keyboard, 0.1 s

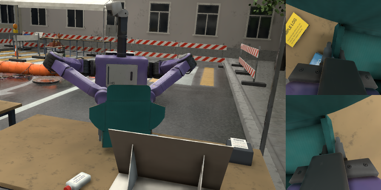R -169 530 1148, 6 95 -30, -98 0 -19, 14. L 53 529 1187, 6 95 -31, -98 0 -19, 14. Base. Camera 1388, 1 25 97, 100 -6 0

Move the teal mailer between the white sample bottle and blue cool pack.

R> x4 L> x4 B 26 1 2.7
